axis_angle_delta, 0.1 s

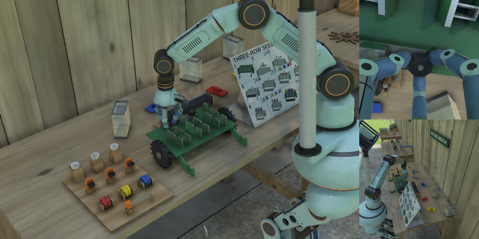R 371 432 94, -1 0 -100, 34 94 -1, 27, tips 0 -20 148, 19 11 148, -18 11 148. Base. Camera -803 1301 1054, 66 -52 -55, -64 -77 -4

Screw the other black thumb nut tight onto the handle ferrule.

position: 0.0 0.0 -0.1; gripper: 1.0; thumb: 0.0 1.7 -1.0; index: -2.2 -1.3 -1.4; middle: 2.0 -1.2 -1.4
base: 0.0 0.0 0.0
